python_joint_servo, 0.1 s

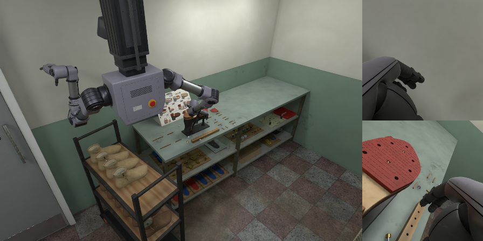R joints -46 55 96 6 -60 120, 192 -644 176, -1 1 -100, 6 -100 -1, 89, tips 15 -6 125, 25 99 126, 5 99 126, -11 40 66, -27 37 59. L joints 44 12 138 1 -105 0, 513 339 733, 63 20 -75, -77 -1 -64, 96, tips 15 12 123, 26 -105 124, 5 -106 125, -16 -106 122, -40 -102 103. Torso joints 718. Base. Camera -1082 417 1232, 70 -47 -54, -57 -82 -3
right.servo_j([-0.794, 0.951, 1.683, 0.108, -1.047, 2.094])
right.gripper.move(0.089)
right.move_thumb(0.015, -0.006, 0.125)
right.move_index(0.025, 0.099, 0.126)
right.move_middle(0.005, 0.099, 0.126)
right.move_ring(-0.011, 0.040, 0.066)
right.move_little(-0.027, 0.037, 0.059)
left.servo_j([0.767, 0.216, 2.409, 0.011, -1.835, 0.006])
left.gripper.move(0.096)
left.move_thumb(0.015, 0.012, 0.123)
left.move_index(0.026, -0.105, 0.124)
left.move_middle(0.005, -0.106, 0.125)
left.move_ring(-0.016, -0.106, 0.122)
left.move_little(-0.040, -0.102, 0.103)
torso.move(0.718)
base.move(0.000, 0.000, 0.000)

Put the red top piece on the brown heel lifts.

right.servo_j([-0.700, 0.797, 1.471, 0.002, -0.884, 1.992])
right.move_middle(0.005, 0.098, 0.125)
right.move_ring(-0.011, 0.040, 0.065)
left.servo_j([0.767, 0.215, 2.409, 0.009, -1.834, 0.004])
